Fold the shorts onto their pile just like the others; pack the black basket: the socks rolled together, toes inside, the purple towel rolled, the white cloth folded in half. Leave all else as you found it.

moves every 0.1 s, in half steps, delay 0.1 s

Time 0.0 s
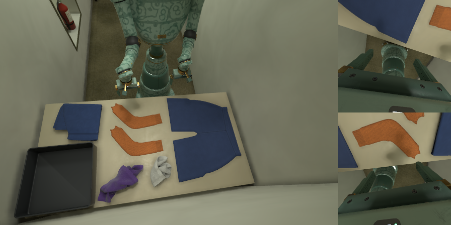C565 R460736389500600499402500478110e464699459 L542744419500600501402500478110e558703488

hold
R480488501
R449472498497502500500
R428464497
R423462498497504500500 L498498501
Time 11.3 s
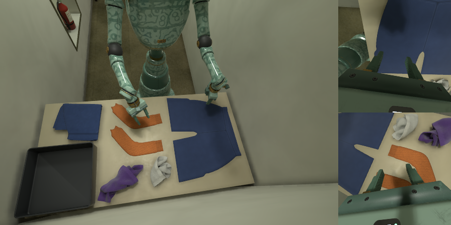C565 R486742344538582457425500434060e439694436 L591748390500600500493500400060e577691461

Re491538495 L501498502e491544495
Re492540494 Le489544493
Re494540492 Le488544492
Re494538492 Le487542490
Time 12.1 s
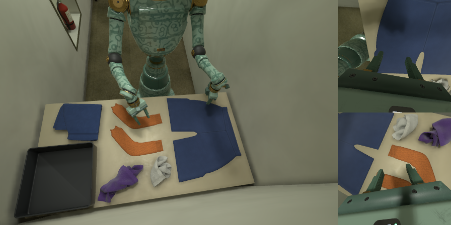C565 R486742344538582457425500434060e436711433 L591748390500600500493500400060e572709457

Re497530490 Le482528484
Re498528491 L500500500e483524486
R500500500e498524491 Le484520487
R501502502e498520491 Le485516489
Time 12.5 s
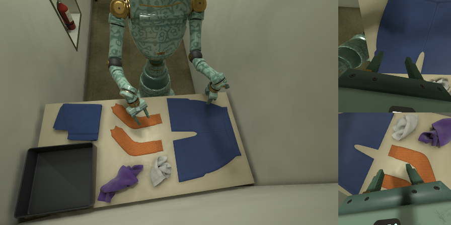C565 R485742344538582457425500434060e435718431 L591748390499600500493500400060e568716454

Re499516493 Le487512490
L498502501
R500500500e500506497 Le495506497
hold
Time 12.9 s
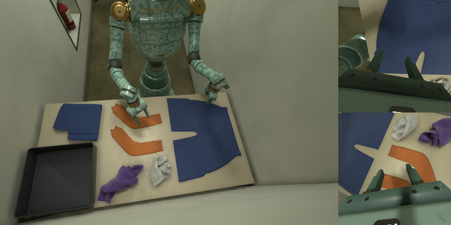C565 R486742344538582457425500434060e435722430 L591748390500600500493500400060e565718452

hold
hold
hold
hold
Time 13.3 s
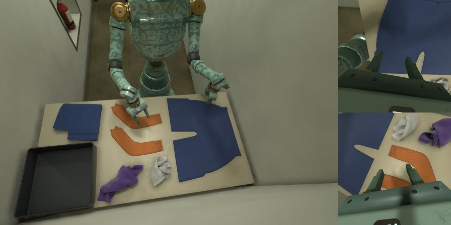C565 R486742344538582457425500434060e435722429 L591748390500600500493500400060e565719452

B501504500
B505514500
L504500502 B510528500
L508502501500498500500 B515541500
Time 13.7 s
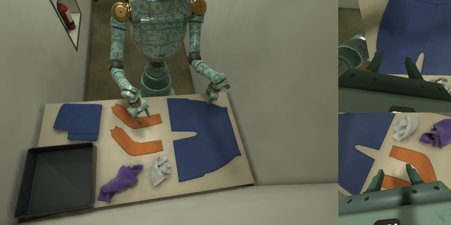C565 R489742344538582457425500434060e438722429 L594748389500600500493500400060e567719452

B518550500
B519553500
B518552500
B516546500
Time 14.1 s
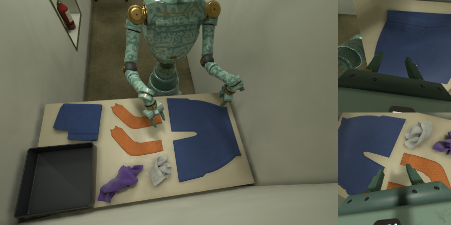C565 R516742340538582457425500434060e465722426 L621749386500600500494500400060e594719448

B513535500
L496498501 B508522500
hold
hold
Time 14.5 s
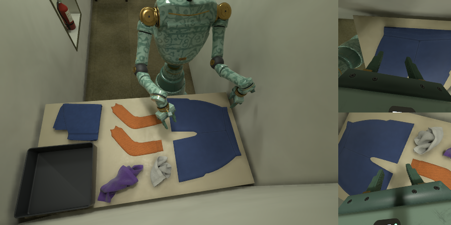C565 R527742339537582457425500434060e475722424 L632749384500600500494500400060e605719447

hold
hold
hold
hold
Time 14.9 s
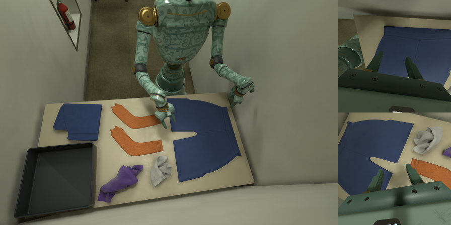C565 R526742339538582457425500434060e475722424 L631749385500600500494500400060e605719447

hold
R503516532504488507500 L501512504500498500500
R508534560506476513500 L508528506500496500500
R510542572507472518500 L512536508500494500500
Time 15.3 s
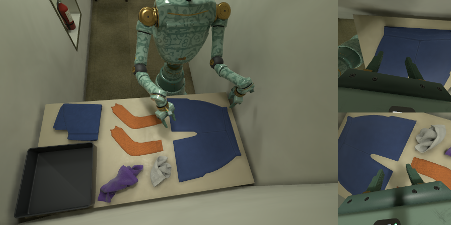C565 R527745343537584461429499430060e475723425 L632751385500600500495500400060e605719447

R507540572507472518500 L510534510
R507540572507472518500 L508532506500496500500
R507542572507472518500 L509534508500494500500
R507542572507472518500 L509534508498494501500
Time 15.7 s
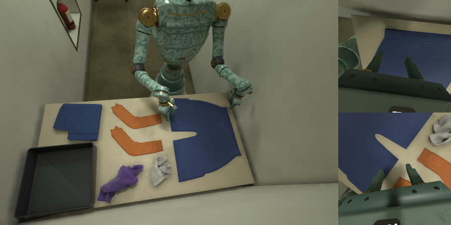C565 R529755360532591473447493415060e471729431 L634759387500600501499501400060e610724451

R509542573508472516500 L509534508498494501500
R507538572508472516500 L508532506500496500500
R506540570510472518500e500516518 L509532508500496500500
R505540569508472519500 L509534508500494500500
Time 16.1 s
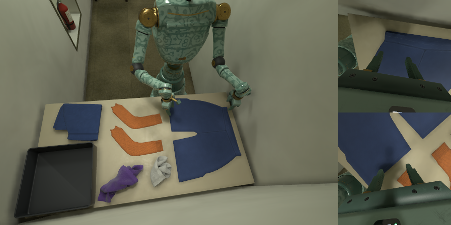C565 R530763374525595482465492407060e469731435 L636766388500600500503500400060e612726454

R508540569507472518500 L509534508e520514518
R505538569508474516500 L509532508499496498500e520512518
R506540570508472516500 L508534509500494500500
R506538570507472518500 L508532506498494501500
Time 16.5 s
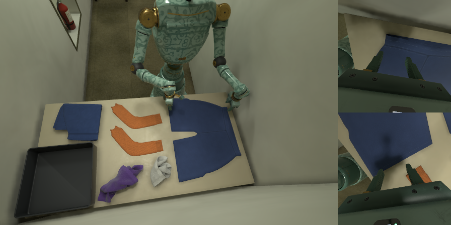C565 R531771388515599492485494401060e469734439 L638773390501600500506500400060e616729457

R506540570507472518500 L509534508498496501500
R506538567508474516500 L509532508500496500500
R504536564508474516500 L508530506500496500500
R502522540503484510500 L504520505
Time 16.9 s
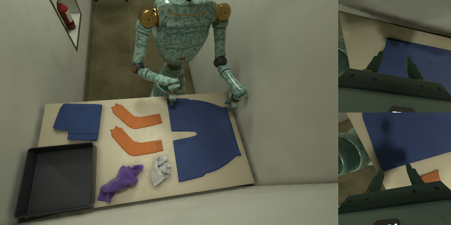C565 R532781405502600499509499400060e470737443 L640781391500600500510500401060e619731460

R501508514
hold
hold
R500498500
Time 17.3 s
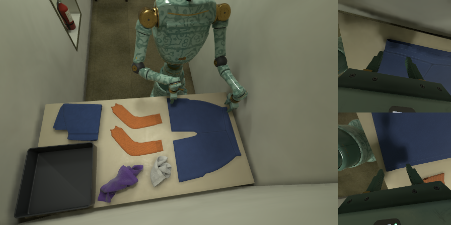C565 R533782407500600499511499401060e470738443 L640782392500600500511500401060e619731460

hold
hold
L501498502
hold
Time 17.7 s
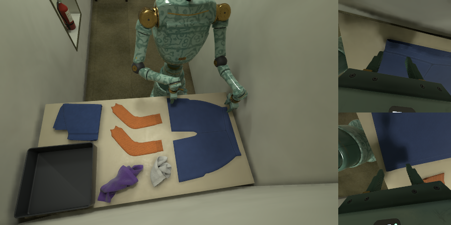C565 R533782407500600500511500401060e470738443 L640782392500600500511500401060e619731460

hold
hold
R498518501 L503518500500498500500
R498538501501500502500e508512516 L506536498
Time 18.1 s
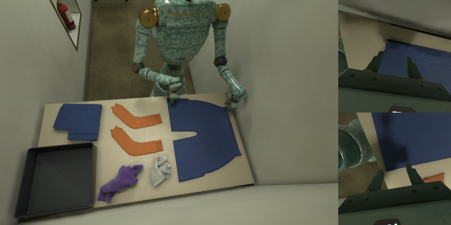C565 R533782407500600499511499401060e470738443 L640783392500600500511500401060e619731460

R500546503 L509544498
R500540503 L509540498
R500524503 L504524499499500498500
R498508501 L502508499
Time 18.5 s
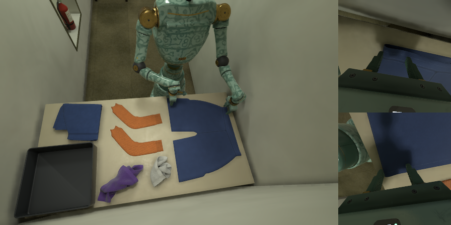C565 R532792407499600500511500401060e472740446 L642792391500600501511501401060e622730460

R500500500
hold
hold
hold
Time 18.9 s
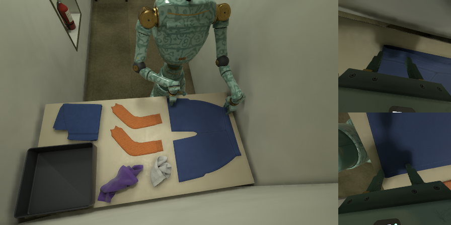C565 R533792407499600500511500401060e472740447 L642792391500600500511500401060e622730460

R498502501 L498502501
R498508501 L498506501
R500510500 L498510501
R500510500 L501512502
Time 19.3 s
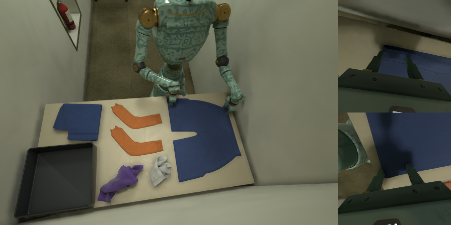C565 R532793407499600500511500401060e472740447 L642793391500600500511500401060e622730460

R501510502 L501512502
R500508503 L500508500
R498506501 L500504500
R498506501502498499500 L500504500
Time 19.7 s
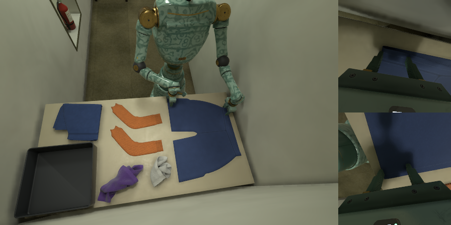C565 R533795407500600500511500401060e472740447 L642795391500600500511500401060e622730460

L500506500
L500506500
R500504503 L500506500
hold
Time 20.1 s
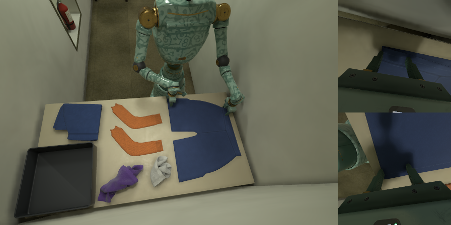C565 R532795407500600500512500401060e472740447 L642796391500600500511500401060e622730460

hold
hold
R500504500501500502494 L498506501500500500494
hold
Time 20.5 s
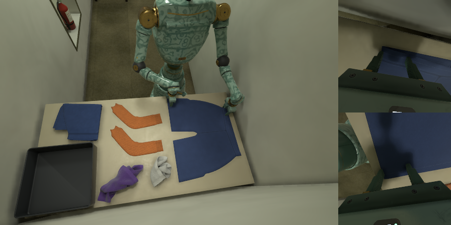C565 R532795407500600500512500401058e472740447 L642796391501600500511500401057e623730460

R500506503503500500500
hold
R500504503503500500494 L498506501501500502494
hold
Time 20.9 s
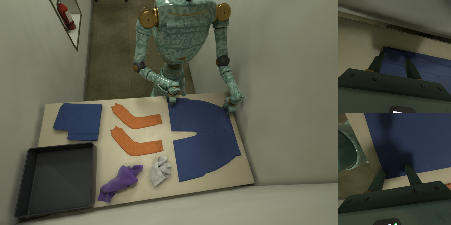C565 R533795407500600500511500401049e472740447 L642796391501600500511499401049e622730460

hold
hold
R498506501501500502494 L500506503500500500494
hold
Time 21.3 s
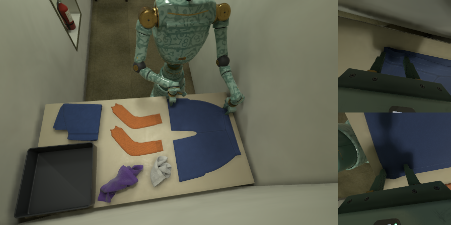C565 R533795407500600500511500401043e472740447 L642796391500600500511500401043e623730460

hold
hold
R500504503503500500494 L500506503503500500494
hold
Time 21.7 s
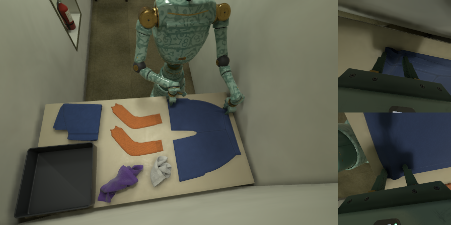C565 R533795407500600500511500401037e472740447 L642796391500600500511500401038e623729460

L500506503500500500500
R498506501
R498506501500500500495 L500506503500500500495
hold
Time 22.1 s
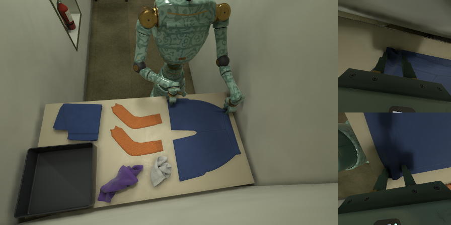C565 R533795407500600500511500401033e472740447 L642796391500600499511499401033e622730460

R498504504
hold
R498506501503500500494 L500506503503500500493
R498506501
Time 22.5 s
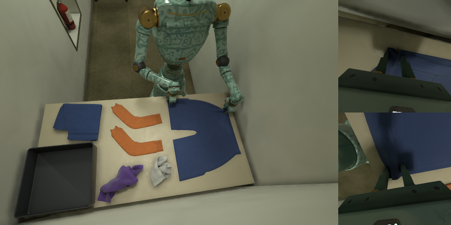C565 R533795407500600499511499401027e472740447 L642796391500600499511499401027e622730460

hold
L500504503500500500500
R497504503501500502494 L500506503500500500495
hold
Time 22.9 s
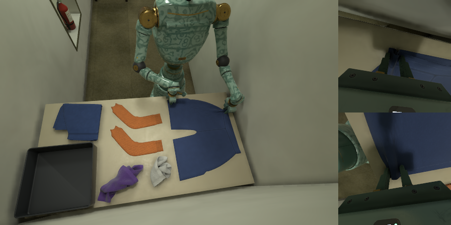C565 R533795407501600500511500401022e472740447 L642796391500600500511499401022e622730460

hold
R498506501
R498506501501500502494 L500506503501500502494
hold
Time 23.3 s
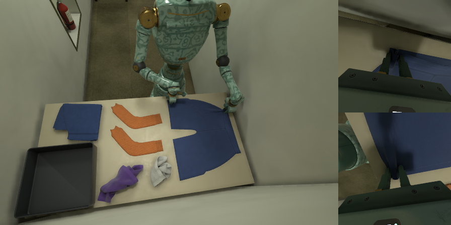C565 R533795407500600500511500401017e472740447 L642796391500600500511499401017e622730460

hold
hold
R497504503501500502493 L501506504502500499493
hold
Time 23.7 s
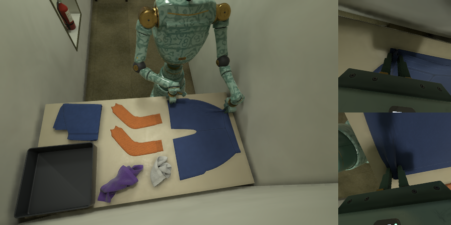C565 R533795407500600500511500401013e472740447 L642796391500600500511500401011e622730460

R498506501
hold
R498506501501500502494 L500506503500500500496
R498504501
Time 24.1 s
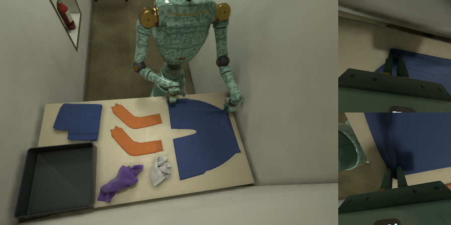C565 R533795407500600500511500401011e472740447 L642796391500600499511499401010e622730460

hold
R498506501
R498506501502500499494 L501506504503500500495
hold
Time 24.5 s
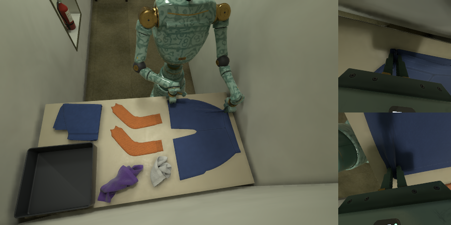C565 R533795407500600500511500401011e472740447 L642796391500600499511499401009e622730460

hold
R498504504
L501506502500500500500
R498506501
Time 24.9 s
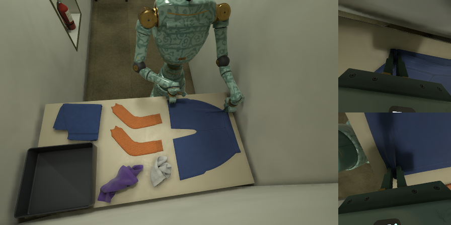C565 R533795407501600500511500401011e472740447 L642796391500600500511500401009e622729459

hold
hold
R498482507 L500484510
R497460515500500503500 L498462517
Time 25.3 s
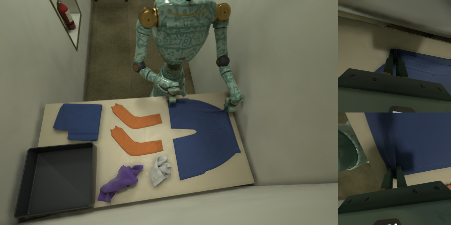C565 R533793407501600500511500401011e471740447 L642795391500600500511500401009e622731460

R498450520 L498452523
R498454523 L498454525
R496460524 L499462527
R496468527 L497470528
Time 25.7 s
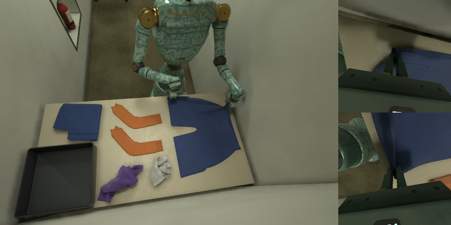C565 R532785411500600500511500401011e470740447 L642786396500600499511499401009e619734464

R497472531 L497476534
R497476537 L495478535502500499500
R496478539 L496478539
R495478541e489500506 L496480542
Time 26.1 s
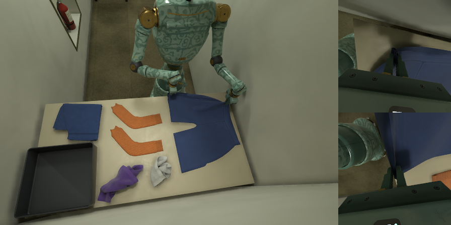C565 R532779418500600500511500401011e467739447 L641781403500600500511500401009e614738468

R496480545 L496484545
R495482551 L494486549e472516526
R495484553e478486489 L495488553e470516527
R492488556e477482485 L495490556e465514526
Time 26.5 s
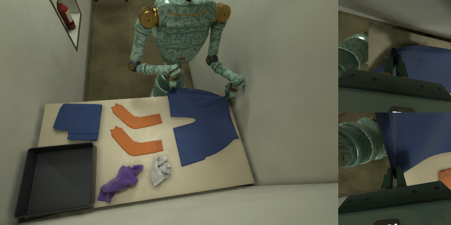C565 R530775428500600500511500401011e464739448 L640777413500600500511500401009e608742473

R492492559e482492497 L493492560e462514529
R493494558e488500507 L493494558
R495496538e495502507 L497498537
R499498514 L499500514
